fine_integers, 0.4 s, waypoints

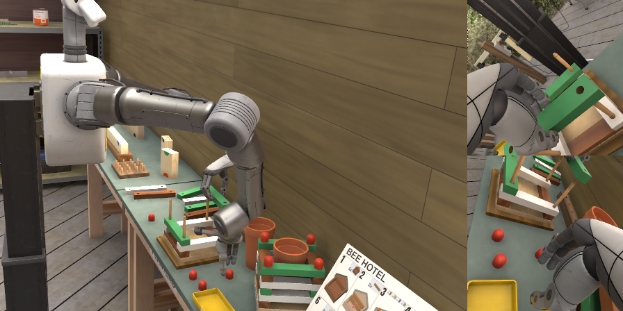R 444 -295 113, 0 0 -100, 42 91 0, 41, tips 14 22 134, 25 79 135, 7 79 135, -11 80 132. L 516 21 200, 1 -17 -98, 100 7 0, 27, tips 15 -29 134, 25 -72 135, 6 -72 135, -11 -71 131. Camera -37 -1546 926, 34 88 -33, 94 -34 7
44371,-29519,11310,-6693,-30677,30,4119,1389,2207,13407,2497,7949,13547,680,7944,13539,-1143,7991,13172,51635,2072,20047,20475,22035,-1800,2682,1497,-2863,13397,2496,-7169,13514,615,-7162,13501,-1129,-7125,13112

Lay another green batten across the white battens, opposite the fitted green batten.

44370,-29528,11304,-6696,-30675,52,4109,1422,2211,13410,2498,7938,13546,678,7965,13535,-1142,7995,13169,51689,1961,15364,20636,21900,-1803,1190,1497,-4865,12797,2384,-6085,13223,666,-6490,13287,-1125,-6796,13014
